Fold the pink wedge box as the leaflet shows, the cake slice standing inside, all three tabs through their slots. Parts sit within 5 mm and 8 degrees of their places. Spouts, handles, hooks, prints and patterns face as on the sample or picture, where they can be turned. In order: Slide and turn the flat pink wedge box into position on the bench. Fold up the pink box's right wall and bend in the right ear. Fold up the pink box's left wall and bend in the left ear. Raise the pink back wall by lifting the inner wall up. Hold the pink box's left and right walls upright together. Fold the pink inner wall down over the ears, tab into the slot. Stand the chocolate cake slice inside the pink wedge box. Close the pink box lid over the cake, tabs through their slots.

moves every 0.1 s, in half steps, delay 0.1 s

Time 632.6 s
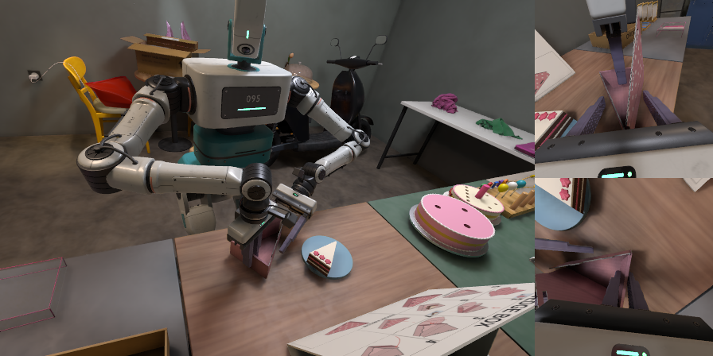C534 R510642365505600507442509419016e432579364 L521640379450550429418500558088e604600483

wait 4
R500500500500500500506
hold
hold
R501502501499500501511
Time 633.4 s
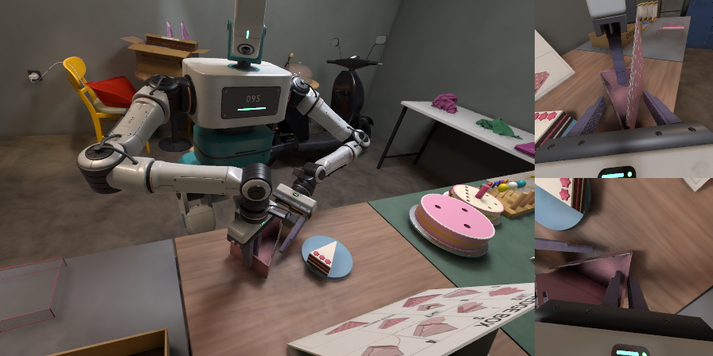C534 R510642365505600507442508419016e432579364 L521640379450550429418500558088e604600483

R504506504
R504510504497500503500
R504514504497500503500
R503518506497500503500
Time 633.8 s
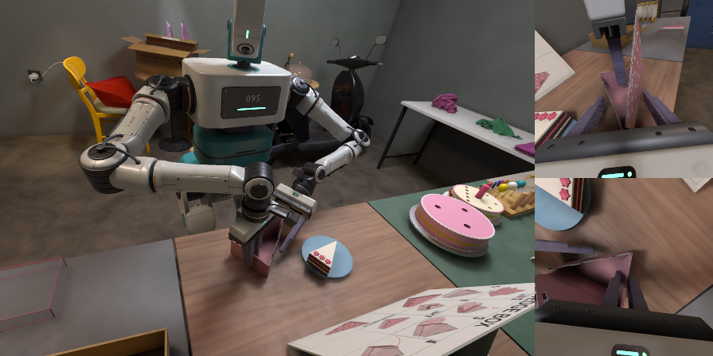C534 R511643365504600505442506418024e433579364 L521640380450550429418500558088e604600483

R500512500496500501500
R500506500
hold
R500502500
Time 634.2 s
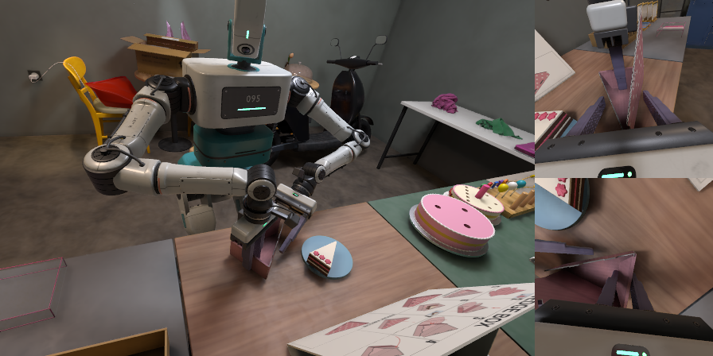C534 R511645365503600503442504418028e434580364 L521640380450550429418500558088e604600483

hold
R500500500500500500494
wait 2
R499500499
R499500499500500500494
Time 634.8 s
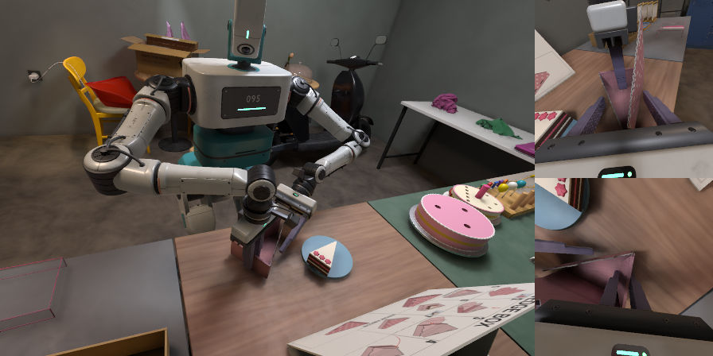C534 R511645365503600503442504418022e434580364 L521640379450550429418500558088e604600483

hold
hold
R499500499503500500494
R497498497504500499500
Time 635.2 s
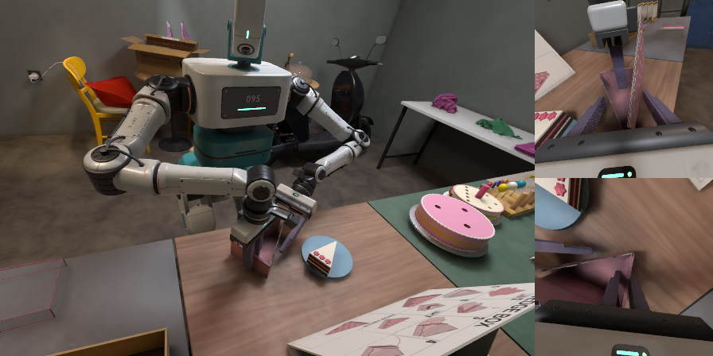C534 R511645365503600503442504418018e434580364 L521640379450550429418500558088e604600483

R499496496504502496494
R499496496
R496498496500500500495
R494498494497498503500
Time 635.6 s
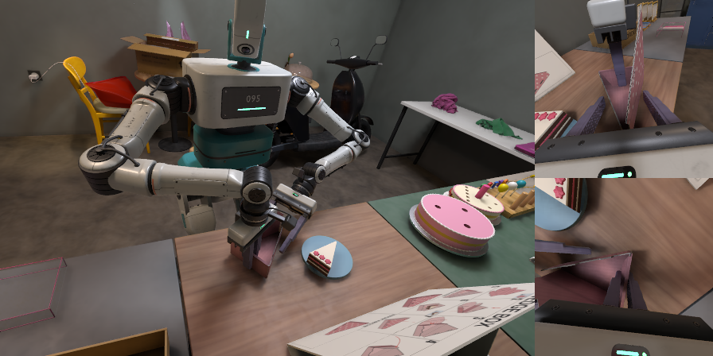C534 R510644364505600505442507419012e433580364 L521640379450550429418500558088e604600483

R497498494492500506497
R500498497490500507500
R500498500494500506497
hold
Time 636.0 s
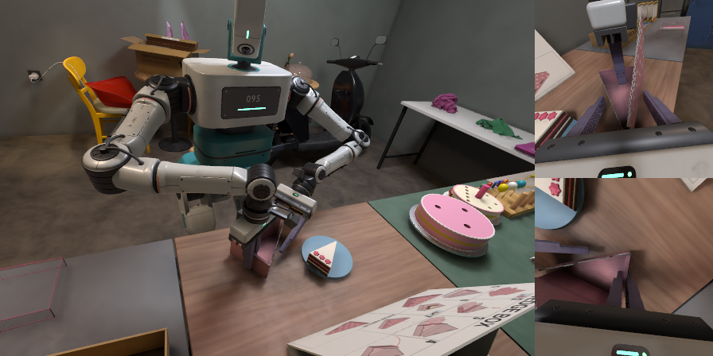C534 R510644364500600500442500418006e435579364 L521640379450550429418500558088e604600483

hold
R500508500
R500514500
R500516500
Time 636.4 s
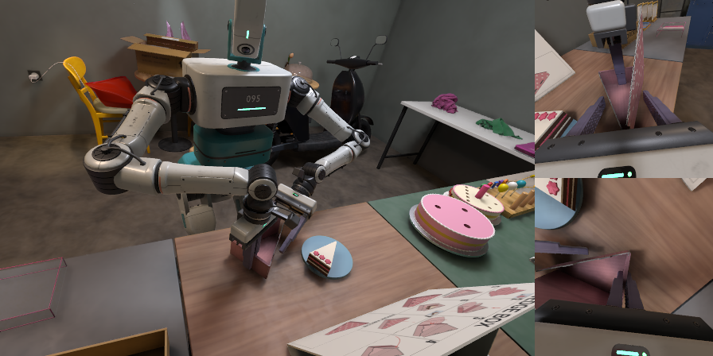C534 R510645363500600500442500419006e435579364 L521640379450550429418500558088e604600483

R500518500
R500522500
R500524500
R499524501
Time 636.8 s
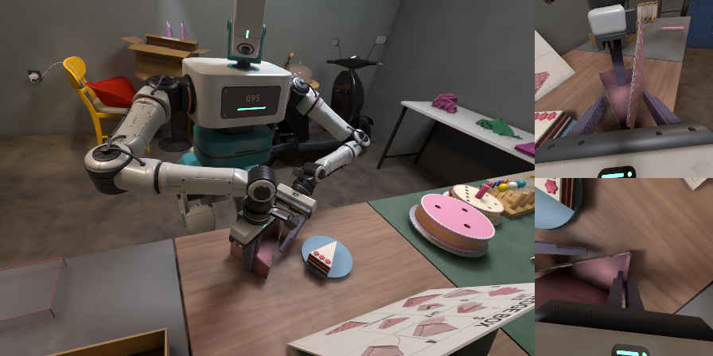C534 R510646363500600500442500419007e435580364 L521640380450550429418500558088e604600483

R499520501
R499512501
R499504501
hold
R499502501
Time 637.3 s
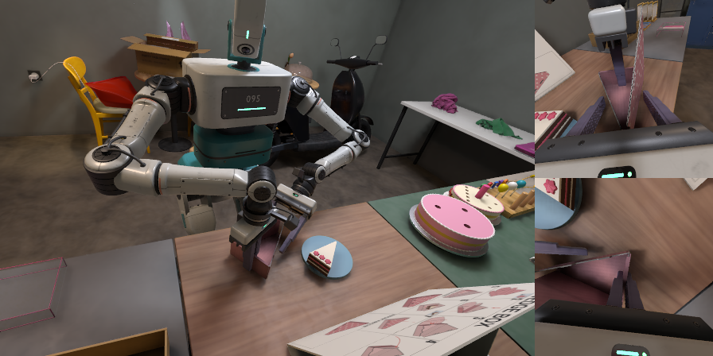C534 R510646363500600500442500419006e435580364 L521640379450550429418500558088e604600483

hold
hold
R499502501500500500520
hold
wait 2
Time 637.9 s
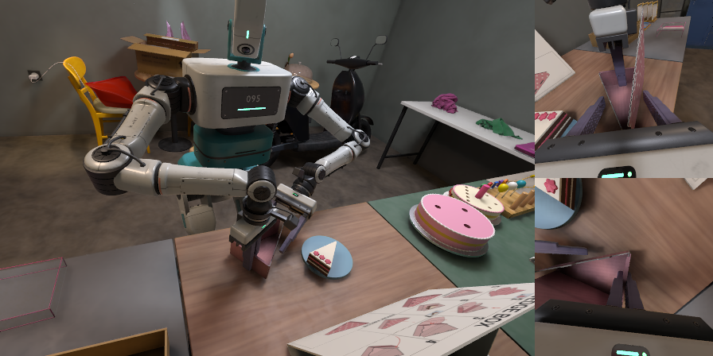C534 R510646364500600500442500419007e435580364 L521640379450550429418500558088e604600483

hold
hold
R500486500
R500458500500498500500
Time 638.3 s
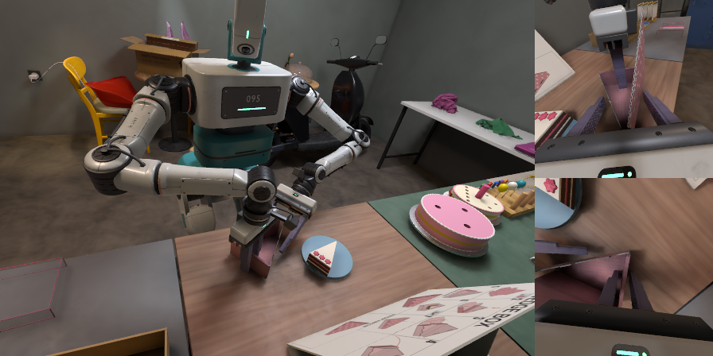C534 R510646364500600500442500419026e435580364 L521640379450550429418500558088e604600483

R501444499500488500500
R500454500500476500500
R500466500500468500500 L503500503
R499474499500464500500 L507500513
